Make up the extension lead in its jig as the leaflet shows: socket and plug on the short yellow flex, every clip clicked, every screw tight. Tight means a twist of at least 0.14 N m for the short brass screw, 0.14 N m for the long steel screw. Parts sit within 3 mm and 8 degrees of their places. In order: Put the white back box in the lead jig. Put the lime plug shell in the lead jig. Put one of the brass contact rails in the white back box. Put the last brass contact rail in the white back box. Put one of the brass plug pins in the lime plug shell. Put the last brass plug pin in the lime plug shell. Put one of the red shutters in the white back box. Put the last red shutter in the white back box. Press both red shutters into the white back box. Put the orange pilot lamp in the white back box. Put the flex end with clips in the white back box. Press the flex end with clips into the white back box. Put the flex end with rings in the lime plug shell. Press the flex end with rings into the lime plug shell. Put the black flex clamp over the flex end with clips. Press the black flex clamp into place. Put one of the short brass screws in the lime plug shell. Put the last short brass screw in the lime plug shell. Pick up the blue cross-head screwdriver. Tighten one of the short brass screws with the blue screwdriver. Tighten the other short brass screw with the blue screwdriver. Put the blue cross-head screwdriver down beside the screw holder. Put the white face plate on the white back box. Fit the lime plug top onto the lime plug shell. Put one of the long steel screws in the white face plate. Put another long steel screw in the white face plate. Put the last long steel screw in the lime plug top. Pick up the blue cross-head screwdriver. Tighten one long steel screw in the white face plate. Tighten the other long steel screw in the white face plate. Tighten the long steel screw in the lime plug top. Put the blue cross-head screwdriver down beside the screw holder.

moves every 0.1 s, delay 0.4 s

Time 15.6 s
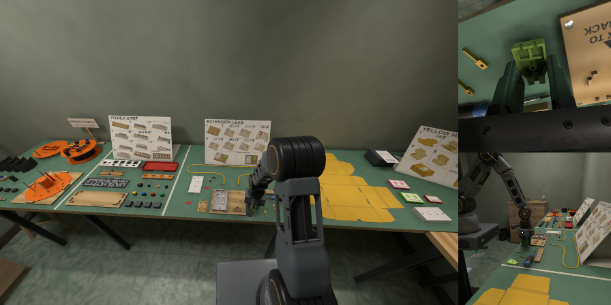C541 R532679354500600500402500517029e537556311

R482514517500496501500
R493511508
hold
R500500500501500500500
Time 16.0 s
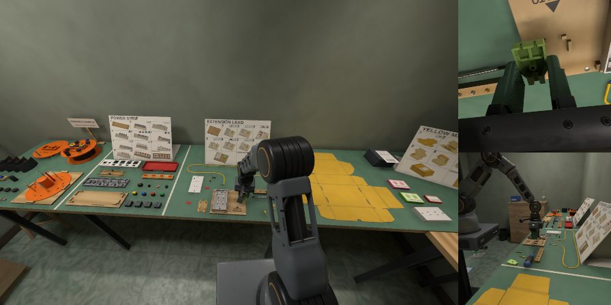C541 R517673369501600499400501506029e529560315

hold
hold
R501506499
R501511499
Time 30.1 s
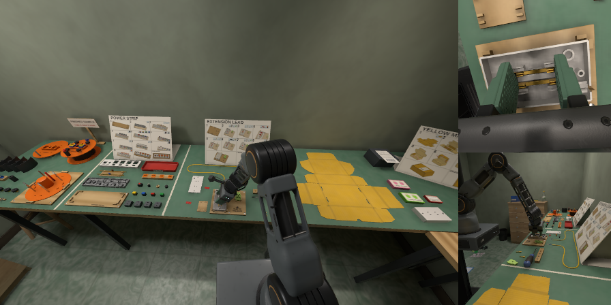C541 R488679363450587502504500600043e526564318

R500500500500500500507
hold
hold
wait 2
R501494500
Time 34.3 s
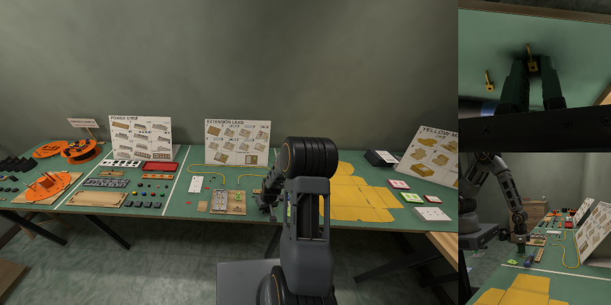C541 R547685351500600500403500476017e545558314

hold
R500488500
R497476502500501500500
R484472510500504500500
R469476519500507500500
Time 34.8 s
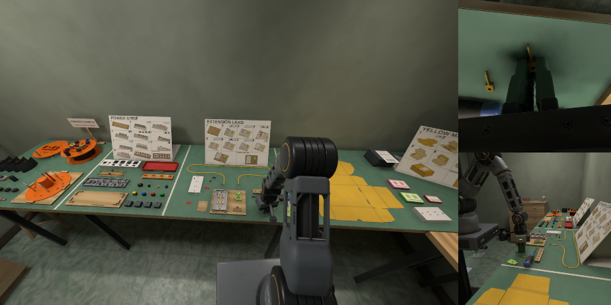C541 R547685351500600500403500476008e545558314

R457486526500510500500
R451495529500512500500
R450500531500512500500
R452501530500511501500
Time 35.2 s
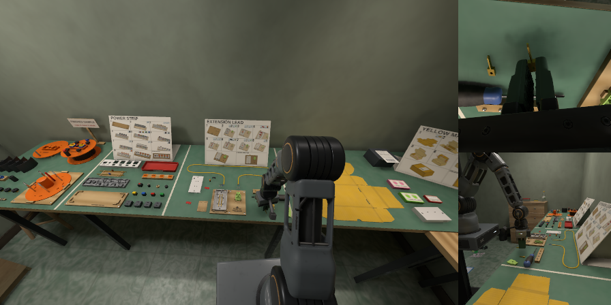C541 R542675354500600500402500480008e541553308

R463504523500509501500
R475507515500506500500
R488505507
hold
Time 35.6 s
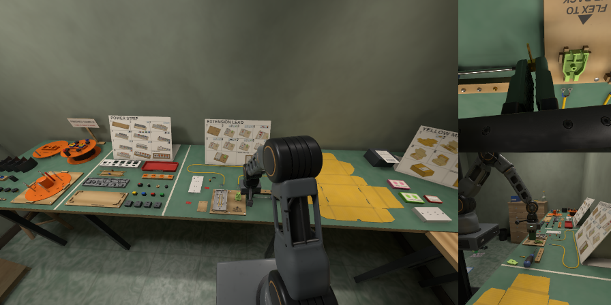C541 R524673364501600500400501495008e534557312

R500500500
hold
R500501500
R501506496
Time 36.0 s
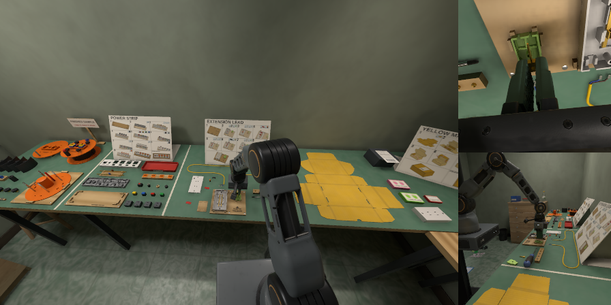C541 R512675371501600499400501504008e528562316

R500510492
R500511492
R500509494
R500507496
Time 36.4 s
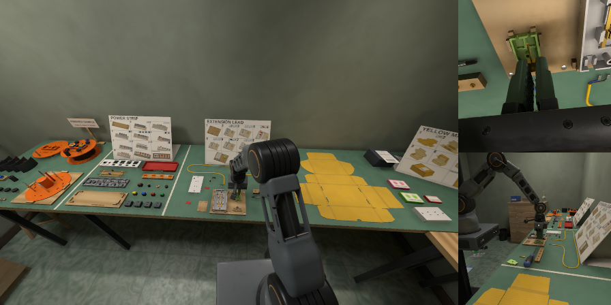C541 R512676371500600500400500504008e527562316

R500505498
hold
hold
hold
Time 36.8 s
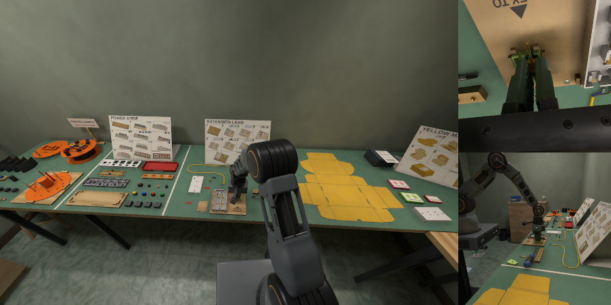C541 R512680368500600500400500504008e527563317

R500500500500501500510
R500500500500501500506
hold
hold
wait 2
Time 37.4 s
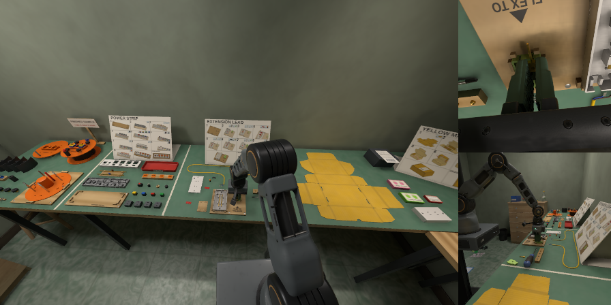C541 R512680368500600500400500504008e527563317

R500496500
R500490500
R500486502
R500486504
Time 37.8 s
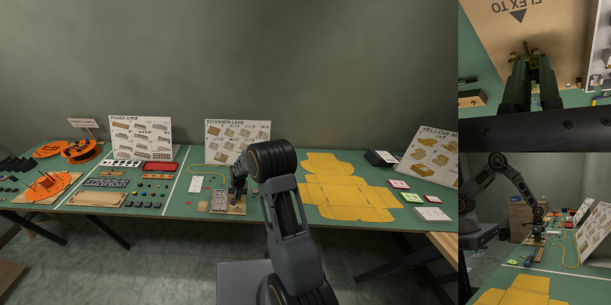C541 R512680368500600500400500505014e527563317

R500489504
hold
hold
hold
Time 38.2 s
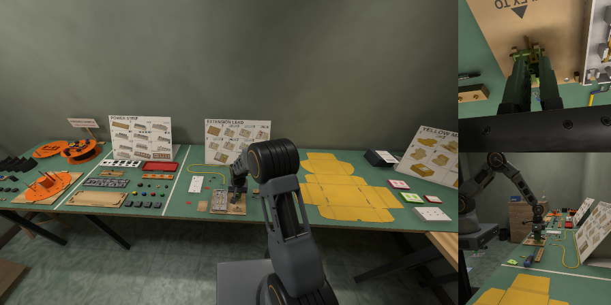C541 R512677368500600500400500505014e527562316

R514500497500500500503
R529499494
R544499491
R553499488
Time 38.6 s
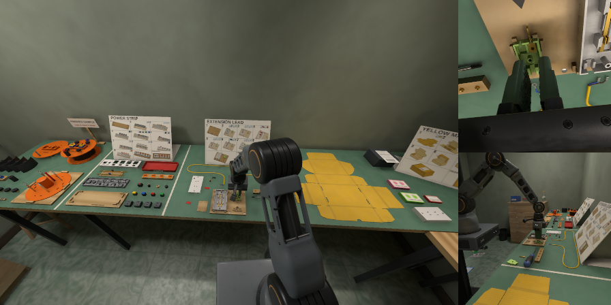C541 R512674369500600500400500505014e528560315

R557499487500499500500
R558499487
R557499488500500500500
R554500488
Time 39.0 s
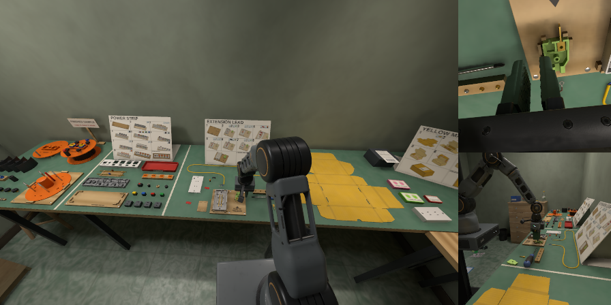C541 R527674366500600500400500505017e536557313

R540506491
R524511495
R511509498
R504503500
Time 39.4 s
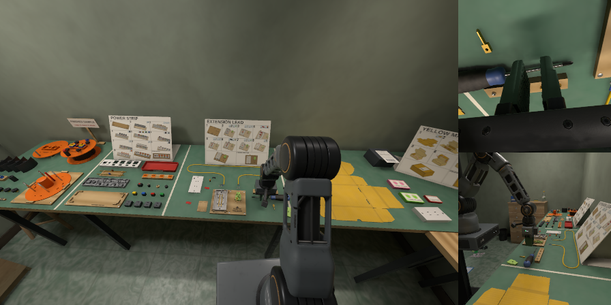C541 R551673361499600500400499504017e548555310

hold
hold
hold
R500507494500499500500
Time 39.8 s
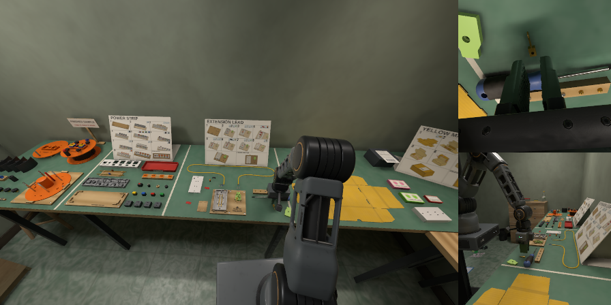C541 R561677359500600500400500504017e552556311

R499513488500498500500
R499515488
R500514492
R500514496
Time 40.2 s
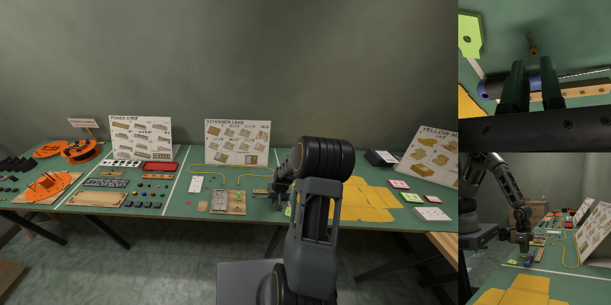C541 R561677359500600500400500504017e552557312

R500512498
R500507500
hold
hold
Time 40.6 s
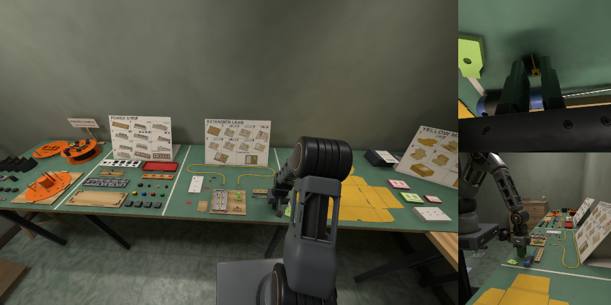C541 R561683355500600500400500502017e553559315

R500499500
R500498500500499500484
R500497500
R500498500500500500500
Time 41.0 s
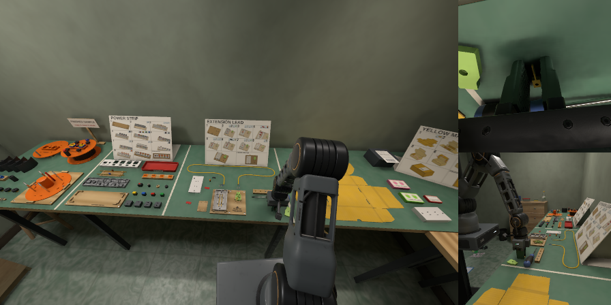C541 R560685354500600500400500502017e553560316

hold
hold
hold
hold
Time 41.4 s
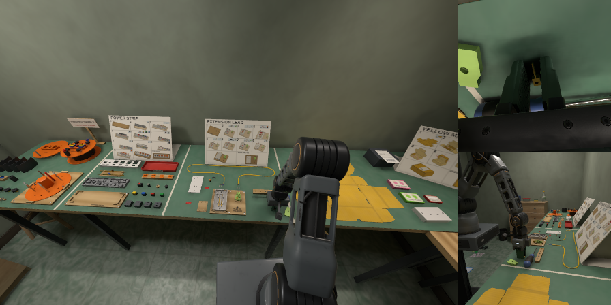C541 R560685354500600500400500502016e553560315

hold
R500487500
R496474502
R479472508
R460480516
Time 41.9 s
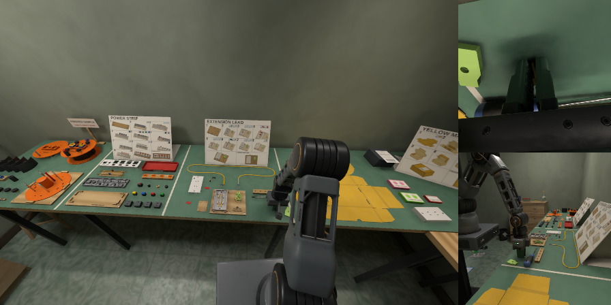C541 R560685354500600500400500502008e553560315

R446490521500501500500
R441498522
R440502523500501501500
R441503523
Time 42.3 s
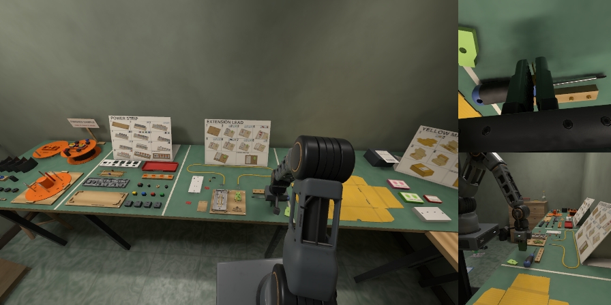C541 R552674358500600500400500502008e547554310

R450502519
R462501515
R479501508
R493501503500501500500
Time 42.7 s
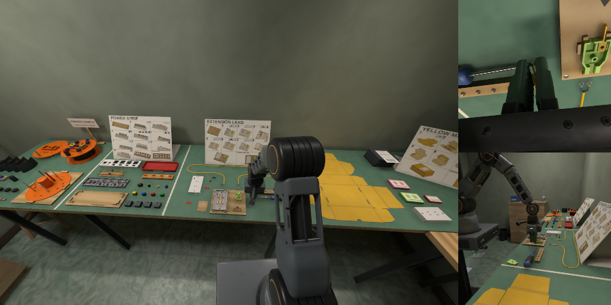C541 R526674367500600500400500503008e534558314

hold
hold
hold
hold
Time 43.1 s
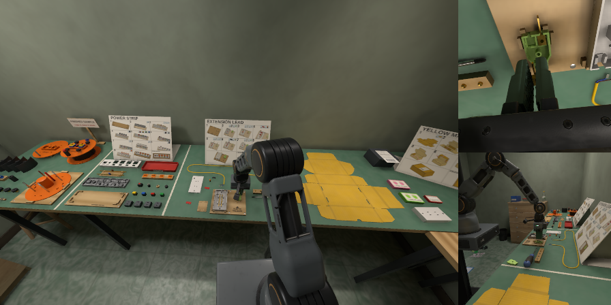C541 R515675371500600500400500504008e529561316

R500503493
R500506486
R500507483
R499507484
R499507487
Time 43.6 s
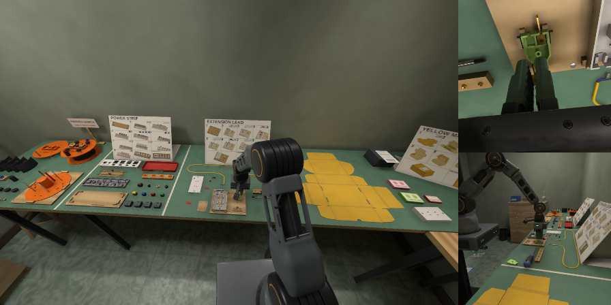C541 R515675371500600500400500504008e529561316

R499507491
R500506495
R500504497
R500502499
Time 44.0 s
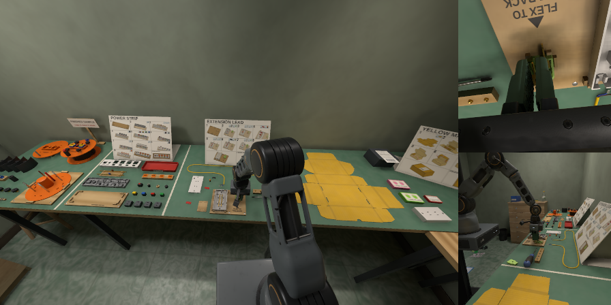C541 R515678363500600500400500504008e529560314

hold
hold
hold
hold
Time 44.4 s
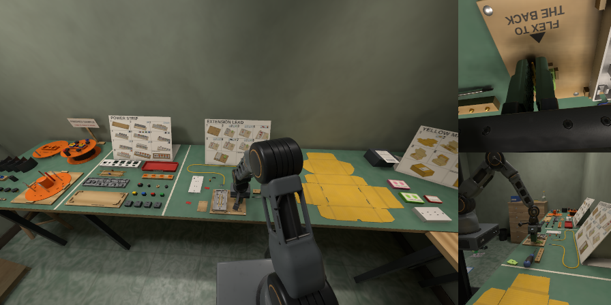C541 R515680362500600500400500504008e528560315

hold
R501500500
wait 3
R500500500500499500510
R500500500500499500506
hold
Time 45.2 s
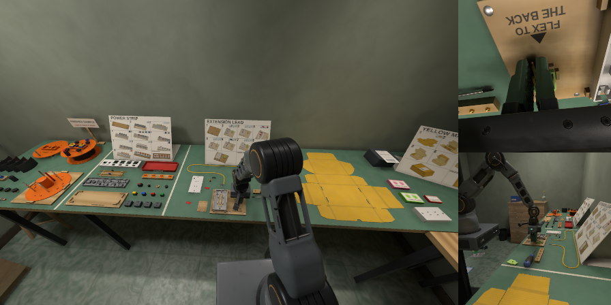C541 R515680362500600500400500504008e528560315

hold
R500495502
R500487505
R501484511
R501487518
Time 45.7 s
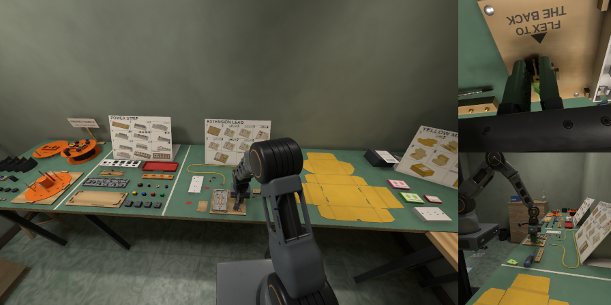C541 R515680362500600500400500503014e528561315

R501492517
hold
R500500501
R500500500
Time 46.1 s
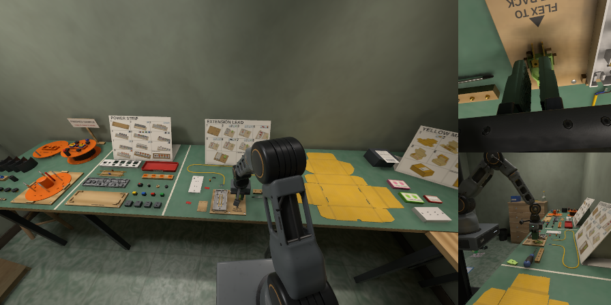C541 R516675367500600500400500503014e529559314

hold
R490500499500495500510
R472500498500485500500
R454500496500474500500
R440499495500466500500
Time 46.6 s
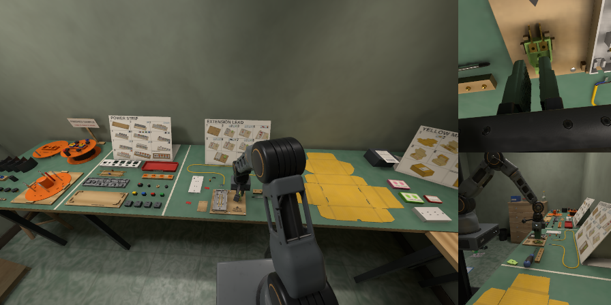C541 R516674369500600500400500503014e529560314

R433499494500462501500
R431499493500461501500
R431499494500461501500
R431499494500461500500
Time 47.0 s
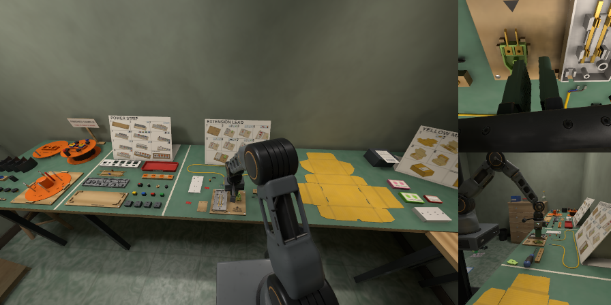C541 R505674368500600500402500482017e524561314

R431500494500461500500
R432499494500461501500
R444504495500468501500
R465512497500481501500
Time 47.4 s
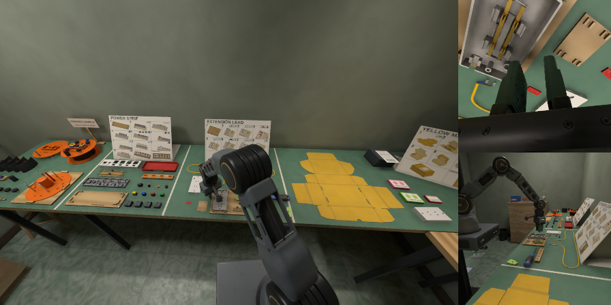C541 R472673364500600500432500426024e506568312

R485514499500491500500
R496508501
R499502500500500501500
hold
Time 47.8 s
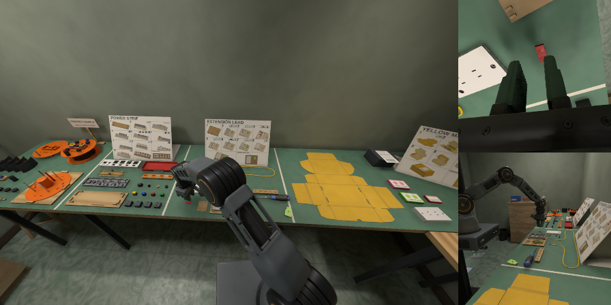C541 R446675361500600500477500403024e495579311

hold
R506508499500500500500
R511516498
R510519498
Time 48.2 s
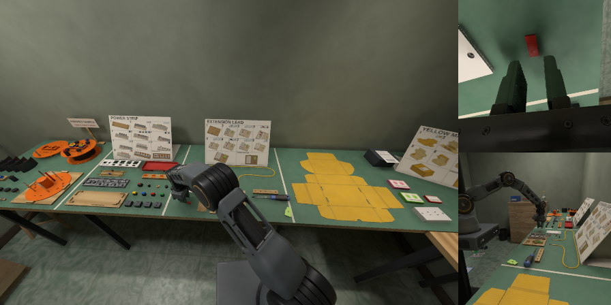C541 R443678361500600500481500402024e493581311

R505516499
R502510500
hold
hold
